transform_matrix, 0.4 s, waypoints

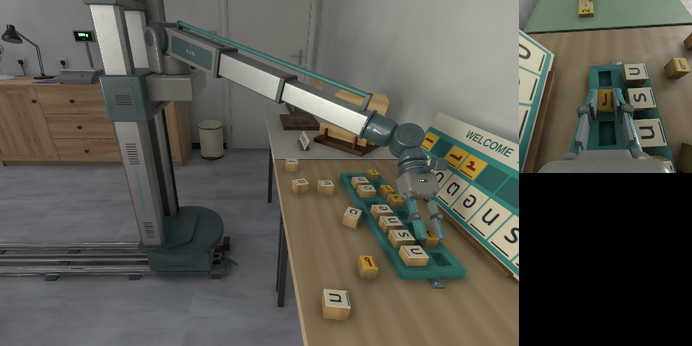R 758 -757 47, -2 -78 -62, -100 2 0, 25. Base. Camera 372 -1203 421, 3 89 -46, 100 -3 1
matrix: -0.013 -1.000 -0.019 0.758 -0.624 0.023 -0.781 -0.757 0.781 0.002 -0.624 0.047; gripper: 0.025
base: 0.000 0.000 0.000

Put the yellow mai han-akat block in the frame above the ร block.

matrix: -0.017 -1.000 -0.022 0.758 -0.622 0.028 -0.783 -0.757 0.783 0.000 -0.622 0.046; gripper: 0.040
